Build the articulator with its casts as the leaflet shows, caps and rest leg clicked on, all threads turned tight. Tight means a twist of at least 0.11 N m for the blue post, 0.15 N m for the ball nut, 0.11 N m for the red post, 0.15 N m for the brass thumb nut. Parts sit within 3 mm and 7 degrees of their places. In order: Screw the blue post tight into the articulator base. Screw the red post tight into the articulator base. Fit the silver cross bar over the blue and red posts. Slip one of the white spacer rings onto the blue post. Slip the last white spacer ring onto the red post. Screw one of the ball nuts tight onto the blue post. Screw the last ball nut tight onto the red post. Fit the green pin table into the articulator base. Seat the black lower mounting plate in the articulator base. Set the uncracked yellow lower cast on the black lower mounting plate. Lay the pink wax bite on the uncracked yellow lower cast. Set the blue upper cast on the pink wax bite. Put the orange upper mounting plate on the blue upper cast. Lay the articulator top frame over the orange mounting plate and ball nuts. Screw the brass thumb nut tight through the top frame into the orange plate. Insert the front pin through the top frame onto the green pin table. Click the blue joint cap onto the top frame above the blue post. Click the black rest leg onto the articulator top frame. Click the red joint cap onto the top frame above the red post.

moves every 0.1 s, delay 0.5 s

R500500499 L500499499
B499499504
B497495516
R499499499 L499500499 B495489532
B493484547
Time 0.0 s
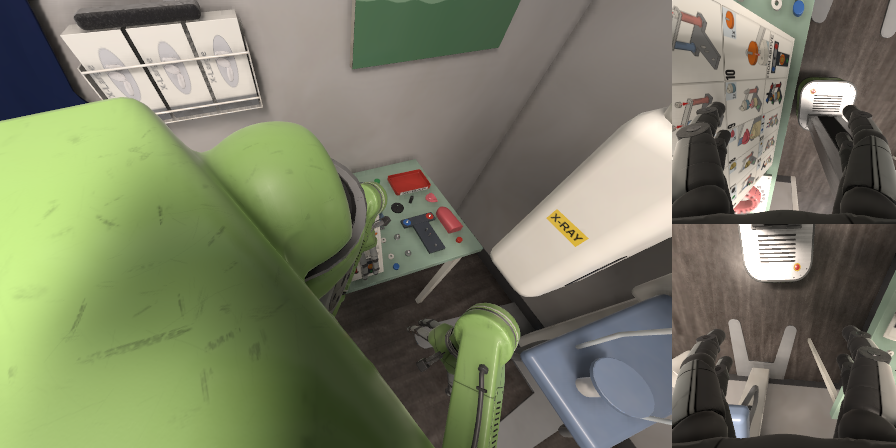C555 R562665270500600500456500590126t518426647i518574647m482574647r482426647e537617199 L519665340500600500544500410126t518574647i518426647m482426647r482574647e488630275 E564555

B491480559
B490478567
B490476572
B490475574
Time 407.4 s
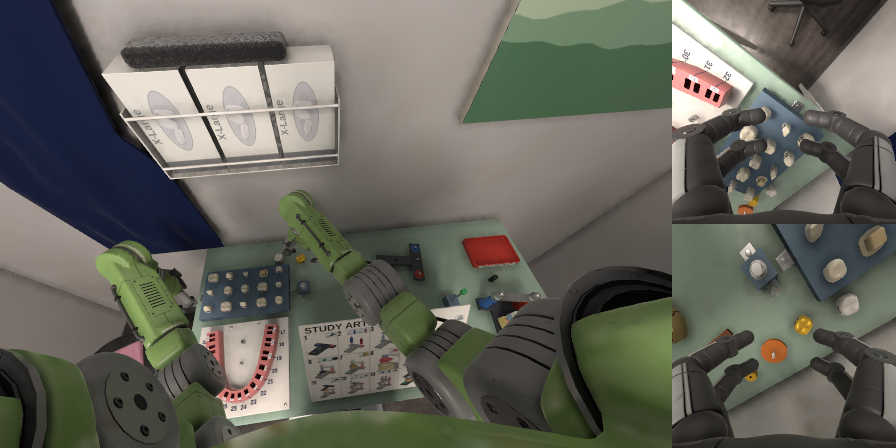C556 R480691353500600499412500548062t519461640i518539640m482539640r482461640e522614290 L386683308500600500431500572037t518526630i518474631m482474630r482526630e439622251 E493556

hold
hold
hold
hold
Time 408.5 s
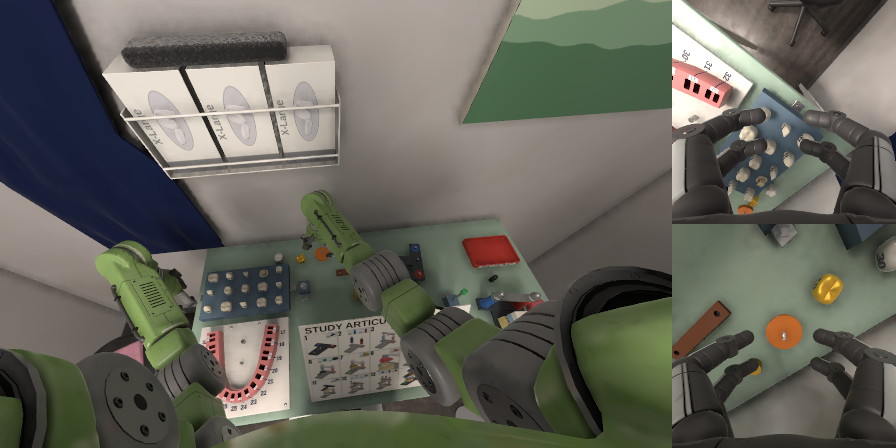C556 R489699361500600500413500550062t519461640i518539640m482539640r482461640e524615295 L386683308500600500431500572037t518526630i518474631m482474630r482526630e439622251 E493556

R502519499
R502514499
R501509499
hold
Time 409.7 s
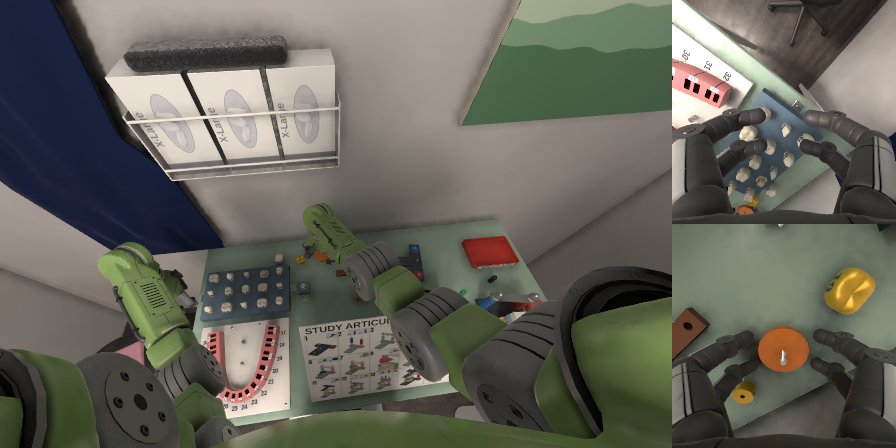C556 R488714361500600500413500550062t519461640i518539640m482539640r482461640e521615300 L386684308500600500431500572037t518526630i518474631m482474630r482526630e439622251 E493556

R502504498t500499505i500491496m500495497r500507497 L556489527501521486500
Rt500505502i500486493m500489495r500514494 L557492528503521486500
Rt500507501i500485493m500488496r500515494 L558496529504521486500
R502503499 L559500528505520486500
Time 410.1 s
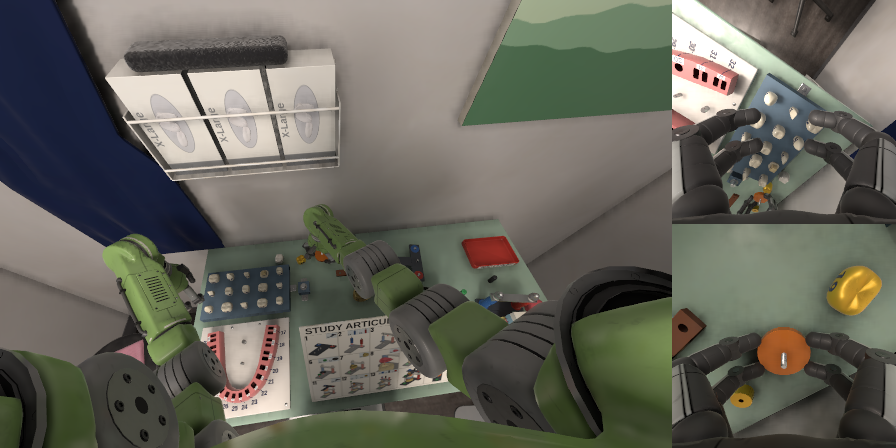C556 R489715361500600500413500550042t519470632i518529631m482529632r482470632e521615302 L397679314508600499443505582048t518532630i518468631m482469630r482532631e440619253 E493556

R505500500501499501500 L558503528506520485500
R510495501501497501500 L556506527507519485500
R519486503501494502500 L550509524507517487500
R527475505501492504500t500507499i500486494m500489497 L542510519507514489500
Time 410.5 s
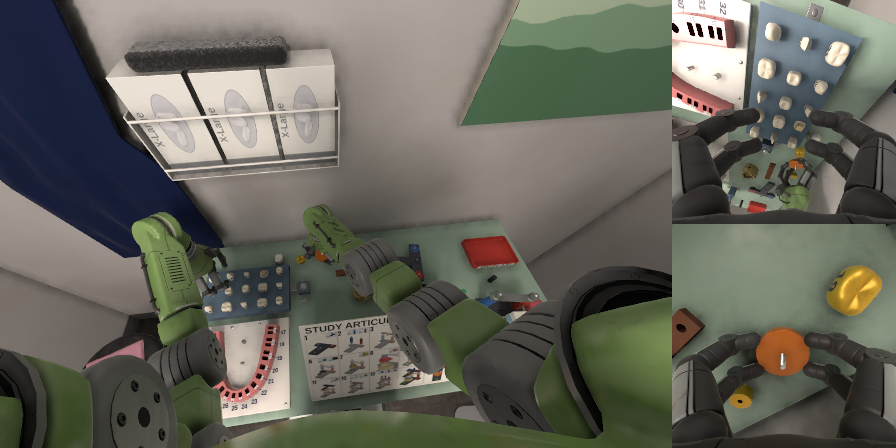C555 R488716361500600500413500550042t519469634i518528631m482528630r482469631e520614303 L420676325526597496472512595049t518532630i518468631m482468630r482532631e440617260 E493556

R534468506501489504500t500507498 L529509512505509492500
R538464507502487504500 L517506507504505495500
R539463508502487504500 L507503502
R538463508501486504500 L502501500
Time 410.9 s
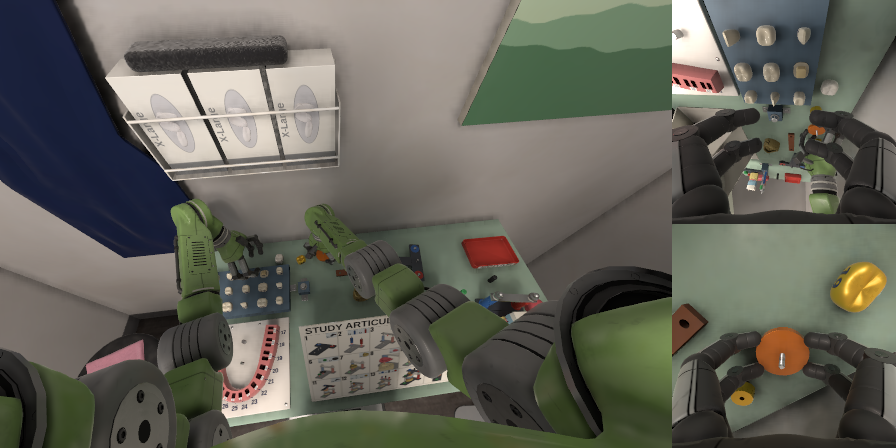C556 R491714361500600500412500547042t519470636i518528631m482528630r482469632e524617299 L444677336543590493502507600049t518532630i518468631m482468630r482532631e442618268 E493556

R534462507502481503500
R530462505503476503500t499508498i500486495 L500500500
R525462502503469502500
R520462500504464501500
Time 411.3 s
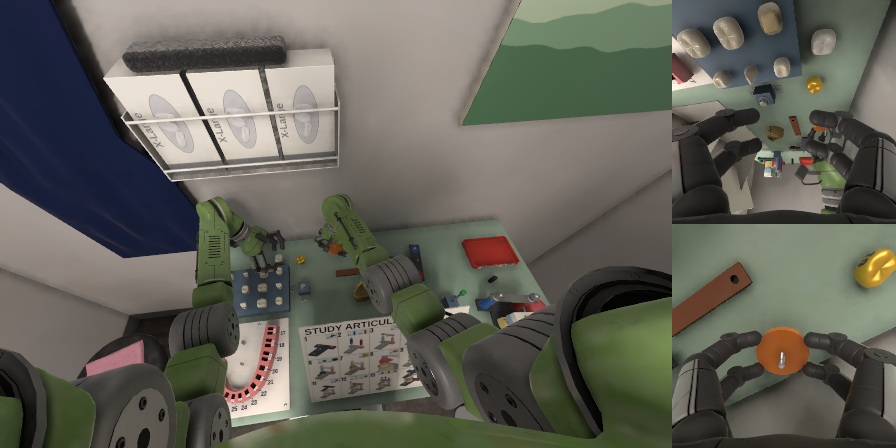C556 R504701364493600502406493532042t519470636i518528631m482528631r482469632e535619292 L455681341551586492515501599049t518532630i518468631m482468630r482532631e442619271 E493556

R515461497505462501500t500508497m500489497r500515495
R508461492506462501500
R498464483506464501500e502499489
R487471474505468501500e499502482
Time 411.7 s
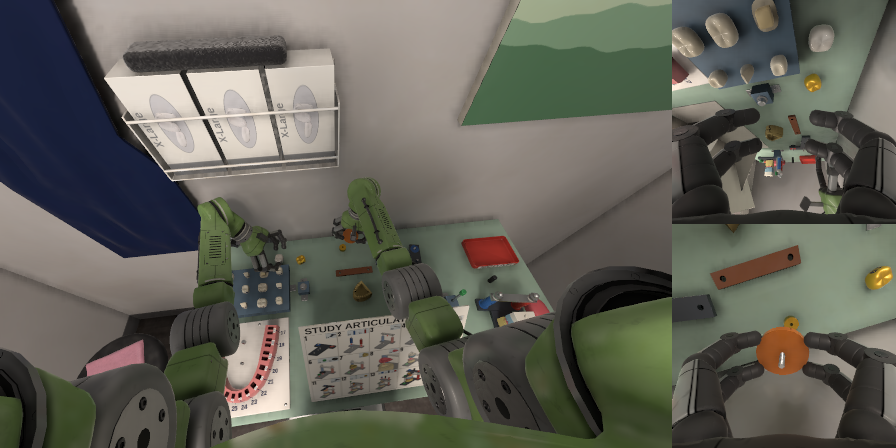C556 R518686367487599503401487503042t519470636i518528631m482528631r482470632e542617290 L455681341551586493514500599049t518532630i518468631m482468630r482532631e442620271 E493556

R476484466504475502500e497505475
R470495460503482503500e497508470
R468502456502485503500e498510467
R468503457502486504500e500510469
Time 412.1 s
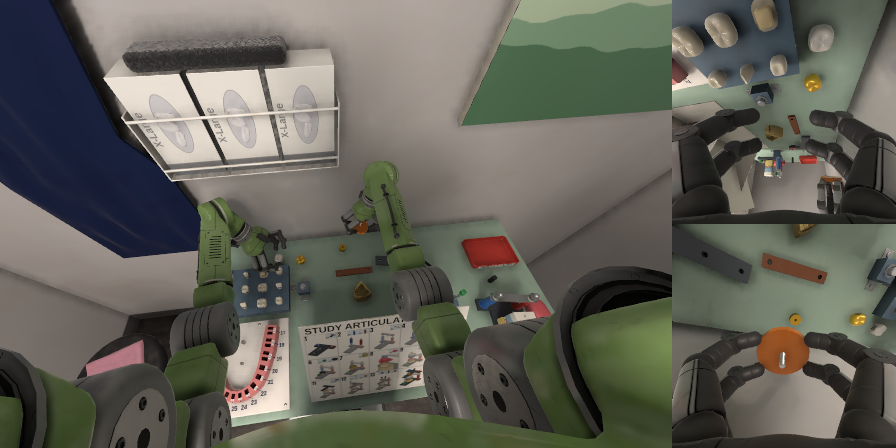C556 R523670365484599504414488450042t519470636i518528631m482528632r482470632e544616286 L455681341551586493514500599049t518532630i518468631m482468630r482532631e442620271 E493556

R470504461502488504500
R474503466502490503500
R482502476502493502500
R489502485501495502500
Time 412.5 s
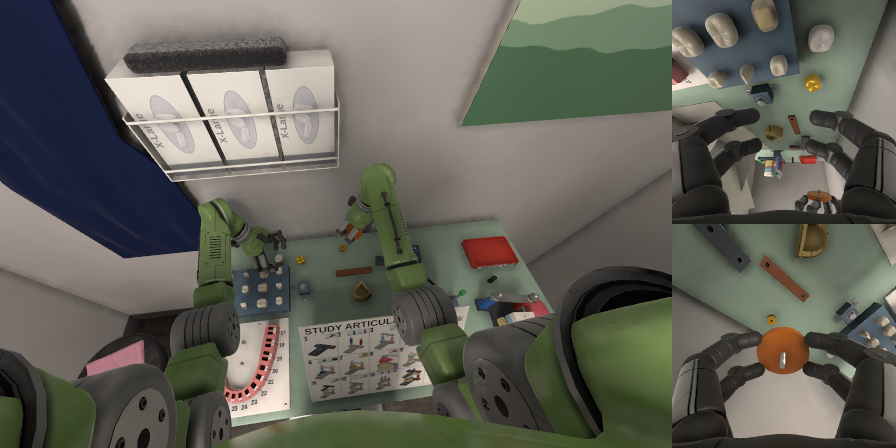C556 R513664351480598504436491424042t519470636i518528631m482528632r482470632e543619273 L455682341551586493514500599049t518532630i518468631m482468630r482532631e442620271 E493556

R495501492
hold
hold
hold
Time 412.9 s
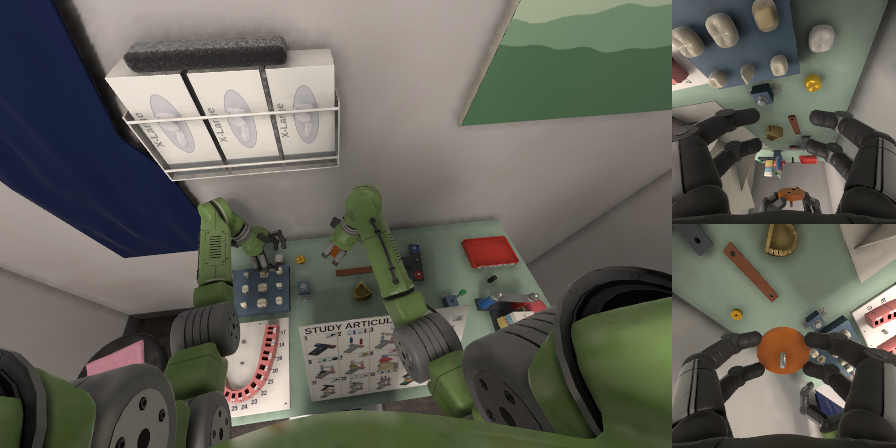C556 R501665336476597505450492414042t519470636i518528631m482528632r482470632e544622263 L455681341551586493514500599049t518532630i518468631m482468630r482532631e442620271 E493556

hold
hold
hold
hold
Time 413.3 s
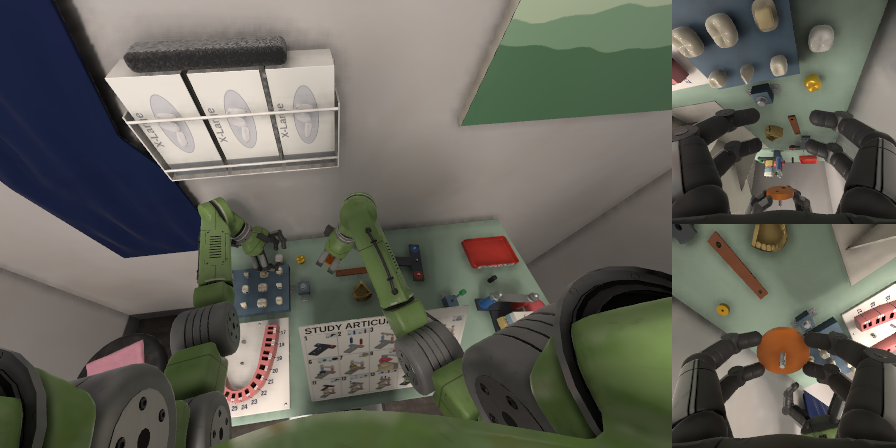C556 R499666334475597504453491412042t519470636i518528631m482528632r482470632e544622262 L455681341551586493514500599049t518532630i518468631m482468630r482532631e442620271 E493556

hold
L500500499
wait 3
B496500500
B484500500
L500499498 B467501501
Rt500508497i500486496m500490498r500514496 B455501501
B451501502
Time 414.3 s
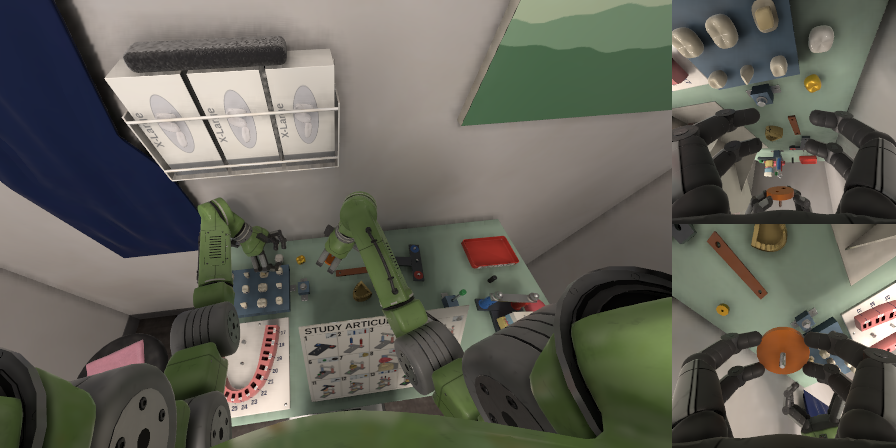C556 R499666334475597504453491412042t519470636i518528631m482528632r482470632e544622262 L455681341551586493514500599049t518532630i518468631m482468630r482532631e442620271 E493556

B457500501
B470500501
B487500500
Rm500489496
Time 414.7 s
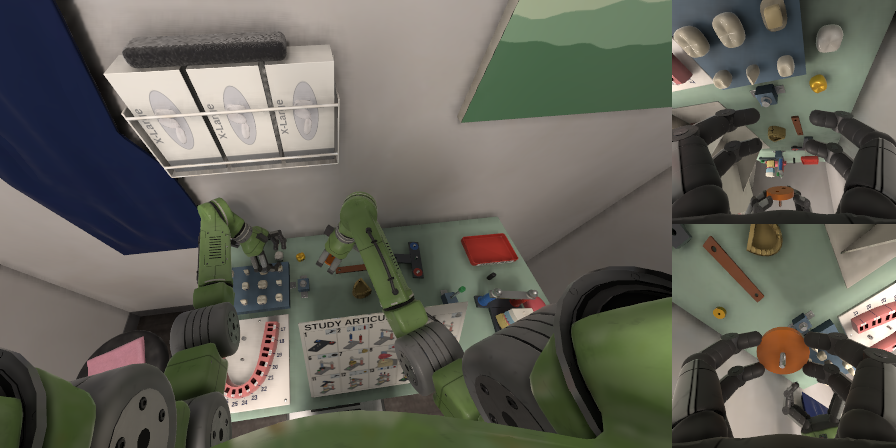C556 R499666331475597503453490413042t519470636i518528631m482528632r482470632e545622254 L455682339551586492514501599049t518532630i518468631m482468630r482532631e443619263 E493556

hold
hold
hold
hold
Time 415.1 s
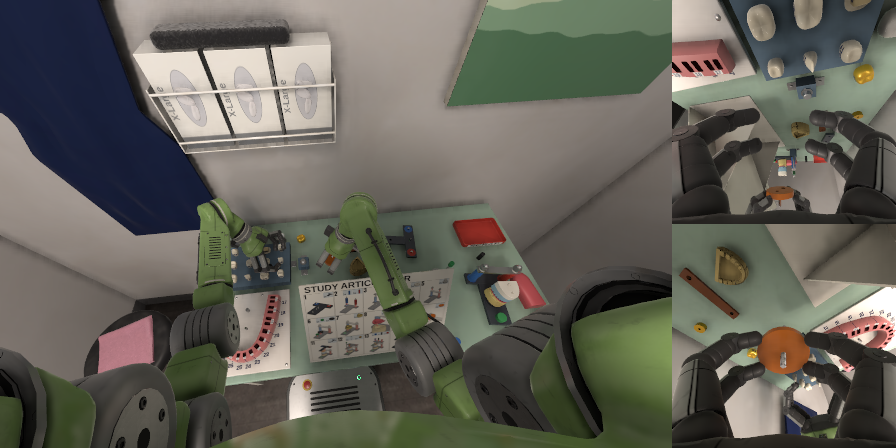C555 R499665336474597505453492412042t519471636i518528632m482528633r482470632e543623268 L454680344551586494514499599049t518532630i518468631m482468630r482532631e442620277 E493556

hold
hold
hold
hold
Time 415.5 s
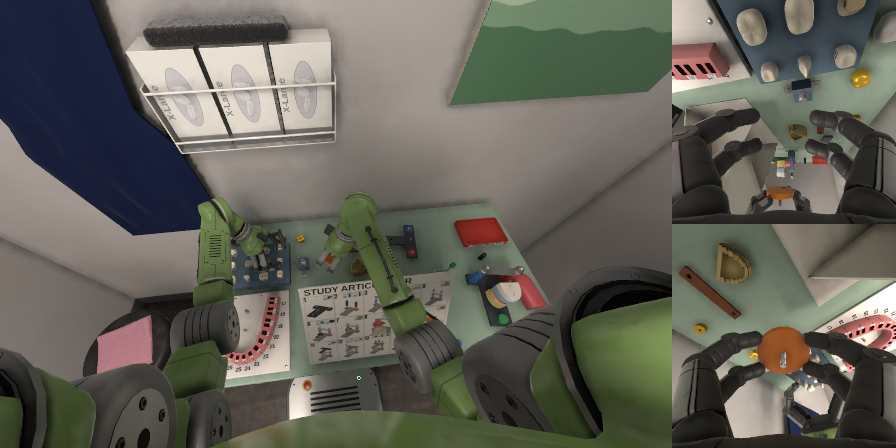C556 R499667333475597503452491413042t519471636i518528632m482528633r482470632e544622258 L455682340551586492514501599049t518532630i518468631m482468630r482532631e443619268 E493556

hold
R503498500499503500500
R508496501498508500500
R515495506496516500500
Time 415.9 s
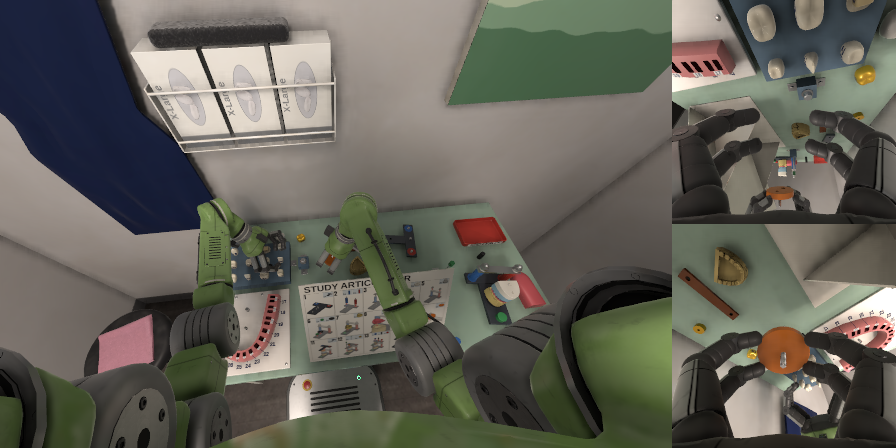C555 R499665335475597505453492412042t519471636i518528632m482528633r482470632e544622264 L455681342551586493514500599049t518532630i518468631m482468630r482532631e442620273 E493556

R521495512495523500500
R528496517493530499500
R533497521491535499500
R536497521491538499500
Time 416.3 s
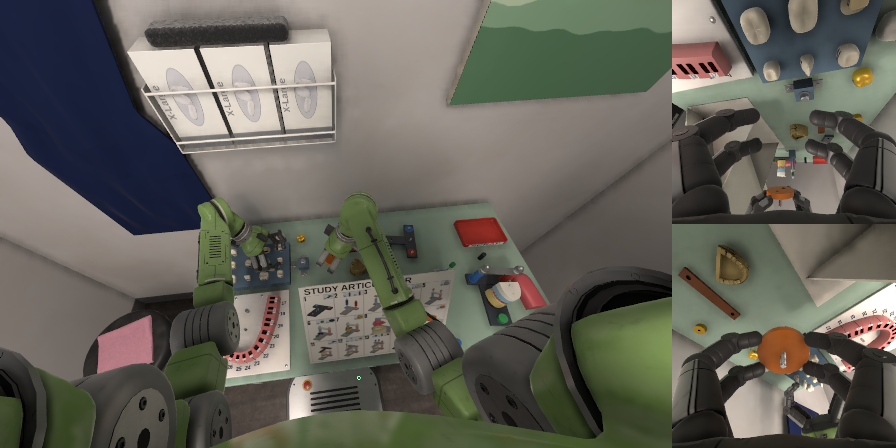C556 R500666334475597504450490414042t519471636i518528632m482528633r482470632e544622261 L455682341551586492514500599049t518532630i518468631m482468630r482532631e443620270 E493556

R537497518491539499500
R538497514492539499500
R539497510492538499500
R540497505492538499500
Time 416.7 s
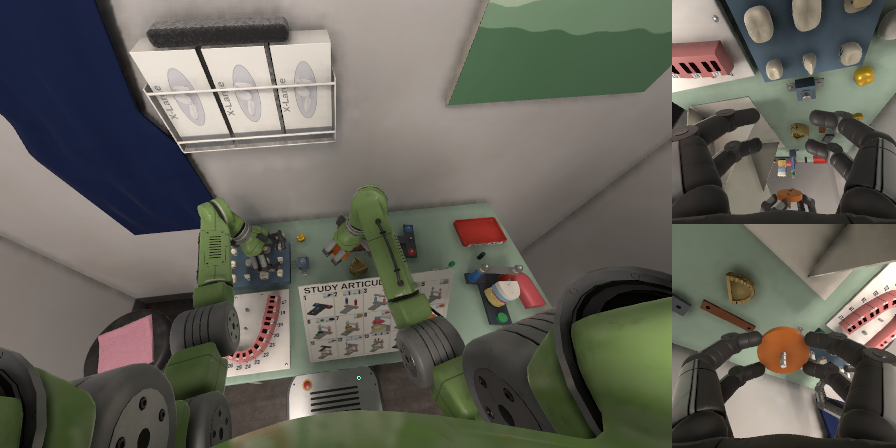C555 R509664341477597504423484439042t519471636i518528632m482528633r482470632e545618266 L455681342551586493514500599049t518532630i518468631m482468630r482532631e442620272 E493556

R541497501492539499500
R541498496492539498500
R540498492493539498500
R540497490493539499500e507499494
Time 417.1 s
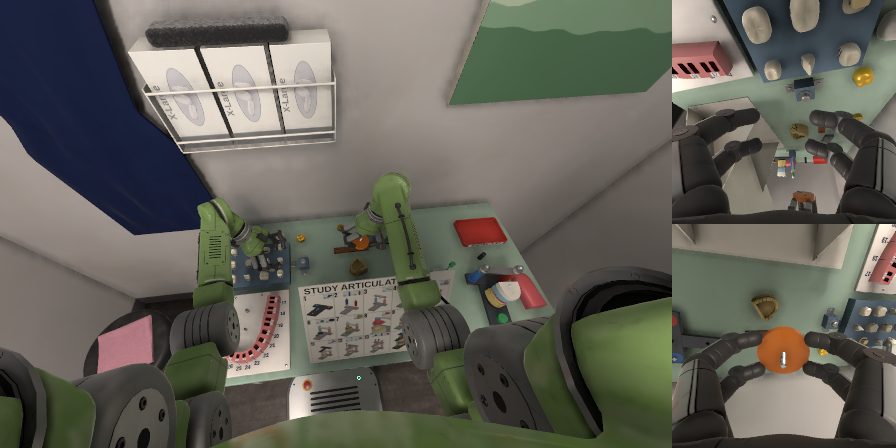C556 R525663348479598503402479492042t519471636i518528632m482528633r482470632e547614270 L455682341551586493514500599049t518532630i518468631m482468630r482532631e442620271 E493556

R540497489493539499500e507501496
R540497489493539498500e507503498 Le500499501
R540497490494539498500e507500499 L500499499
R540498491494539499500i500485494r501513496e507499500
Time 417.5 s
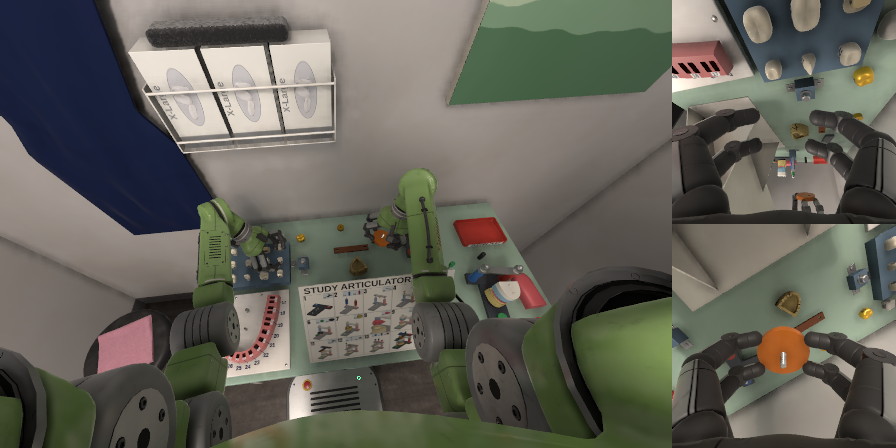C556 R542662348482598503414483548042t519471636i518528632m482528633r482470632e550611269 L455681341551586493514500599049t518532630i518468631m482468630r482532631e442620271 E493556

R540498490494539499500e508499501
R540498490494539498500e508498501
R539498489495539498500e508499502
R539500488495539498500e509500502
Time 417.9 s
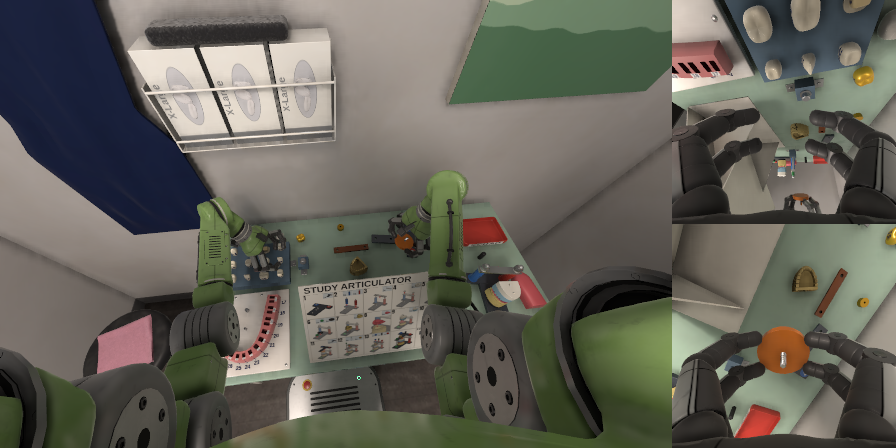C556 R559661344485599502454491588042t519471636i518528632m482528633r482470632e553611267 L455681341551586493514500599049t518532630i518468631m482468630r482532631e442619271 E493556

R539504487495539498500e509501502
R538506487495539498500e509500501
R537509486496540498500
R536512485496540497500
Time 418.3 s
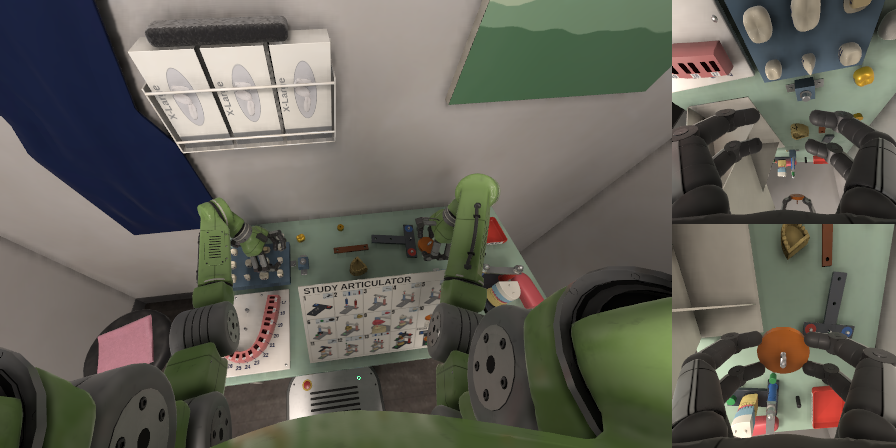C556 R576661340487599502509499600042t519471636i518528632m482528633r482470632e557611267 L455682341551586493514500599049t518532630i518468631m482468630r482532631e442619271 E493556

R535513485497539497500
R535514485497539498500
R535514484497539498500
R536513485497539497500
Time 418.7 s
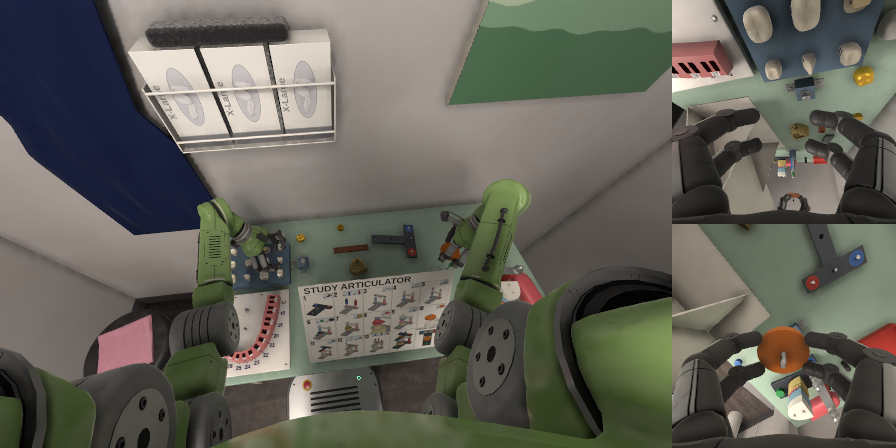C556 R592663335490599501562505579042t519471636i518528632m482528633r482470632e561611268 L455681341551586493514500599049t518532630i518468631m482468630r482532631e442619271 E493556

R536513485498539497500
R535513485498540497500
R535513485498540497500
R535513485499539497500e515504503 Le500499501
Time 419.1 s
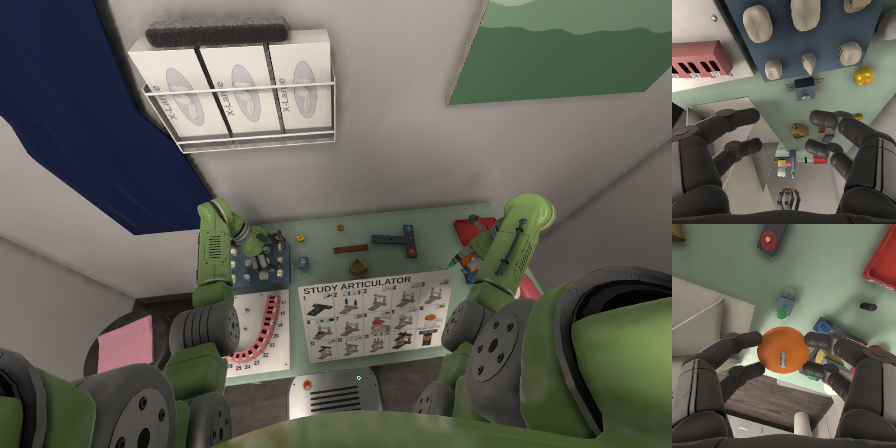C556 R608669329493600501595507532042t519471636i518528632m482528633r482470632e565611268 L455681341551586493514500599049t518532630i518468631m482468630r482532631e442619271 E493556

R534512485499538497500
R530511487499534497500
R524509489500528498500
R516507492500519498500
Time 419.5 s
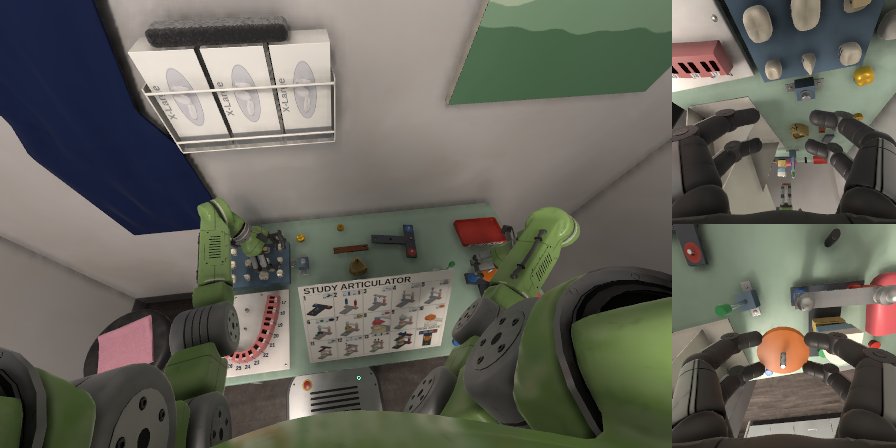C556 R623675323496600500597504474042t519471636i518528632m482528633r482470632e571610269 L454681341551586493514500599049t518532630i518468631m482468630r482532631e442619271 E493556

R509505495500511498500
hold
R500500498500501500500
hold
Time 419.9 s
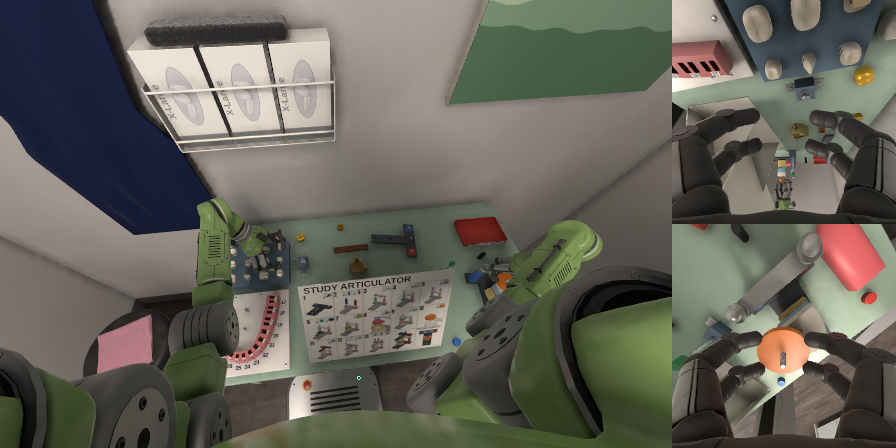C556 R636680317499600499571501429042t519471636i518528632m482528633r482470632e577610270 L454681341551586493514500599049t518532630i518468631m482468630r482532631e442619271 E493556

R499499499
hold
hold
hold
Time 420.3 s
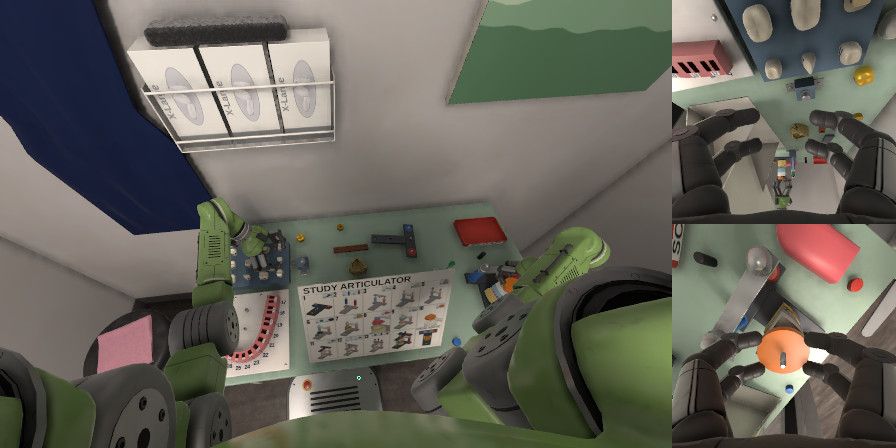C556 R640682316500600500560500420042t519471636i518528632m482528633r482470632e578611270 L454681341551586493514500599049t518532630i518468631m482468630r482532631e442619271 E493556

hold
hold
R498498498
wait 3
R499500499500498501500
R500502498499495503500
